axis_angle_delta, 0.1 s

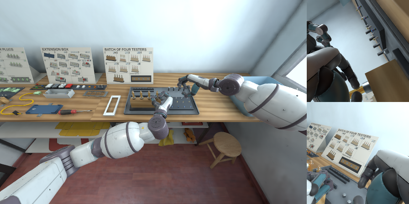R 728 -170 143, 14 52 -84, 84 39 38, 8, tips 24 38 133, 26 78 135, 8 54 93. L 723 -23 124, 88 47 -3, -47 88 -10, 0, tips 24 -43 133, 27 -71 136, 9 -56 79. Base. Head 0 45. Camera 231 0 545, 71 0 -71, 0 -100 0

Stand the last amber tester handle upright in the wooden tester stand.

right position: 0.0 0.0 0.0; gripper: 0.2; thumb: 0.0 0.2 0.0; index: 0.0 -0.2 0.0; middle: 0.0 0.1 0.0
left position: 0.0 0.0 -0.2; gripper: 0.2; thumb: 0.0 0.1 0.0; index: 0.0 -0.1 0.0; middle: 0.0 0.0 0.0
base: 0.0 0.0 0.0
